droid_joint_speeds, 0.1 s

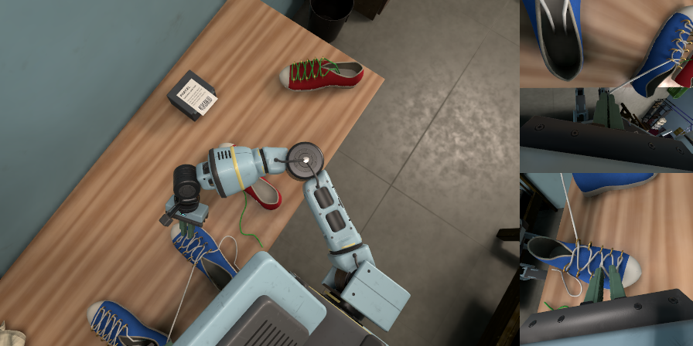R joints 130 34 -97 86 132 -72 -61, 527 -76 100, -27 56 -78, 94 31 -11, 11. L joints 122 65 -73 128 121 -83 68, 367 190 146, -17 -45 -88, 9 -89 44, 1. Torso joints 314. Base. Camera 350 -181 1175, 10 -16 -98, -80 -60 1

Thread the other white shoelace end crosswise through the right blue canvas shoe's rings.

[0.03, 0.22, -0.04, 0.33, -0.03, 0.26, 0.54, 0.90, 0.00, 0.00, 0.00, 0.00, 0.00, 0.00, 0.00, 1.00, 0.000, 0.000, 0.000, 0.00]
